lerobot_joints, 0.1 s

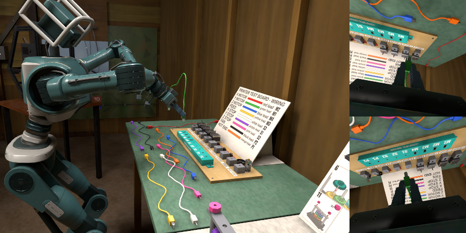R joints 105 39 -103 114 54 -73 83, 546 -128 182, 70 0 -71, -1 100 -1, 13. L joints 119 25 -119 113 61 -65 98, 531 76 181, 70 0 -72, 0 100 0, 13. Torso joints 335. Base. Camera 209 -1224 467, 26 93 -25, 97 -26 3
{"right_j1.pos": 104.5, "right_j2.pos": 38.7, "right_j3.pos": -103.1, "right_j4.pos": 114.1, "right_j5.pos": 54.1, "right_j6.pos": -72.7, "right_j7.pos": 83.3, "right_grip.pos": 12, "left_j1.pos": 119.0, "left_j2.pos": 25.1, "left_j3.pos": -118.6, "left_j4.pos": 113.0, "left_j5.pos": 61.2, "left_j6.pos": -65.0, "left_j7.pos": 97.7, "left_grip.pos": 12, "t1.pos": 335.0, "forward.pos": 0.0, "left.pos": 0.0, "turn_left.pos": 0.0}

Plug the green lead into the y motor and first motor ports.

{"right_j1.pos": 103.6, "right_j2.pos": 38.5, "right_j3.pos": -103.5, "right_j4.pos": 114.7, "right_j5.pos": 52.4, "right_j6.pos": -73.0, "right_j7.pos": 84.7, "right_grip.pos": 0, "left_j1.pos": 116.7, "left_j2.pos": 23.9, "left_j3.pos": -118.6, "left_j4.pos": 106.3, "left_j5.pos": 61.6, "left_j6.pos": -62.4, "left_j7.pos": 93.5, "left_grip.pos": 0, "t1.pos": 335.0, "forward.pos": 0.0, "left.pos": 0.2, "turn_left.pos": 0.0}
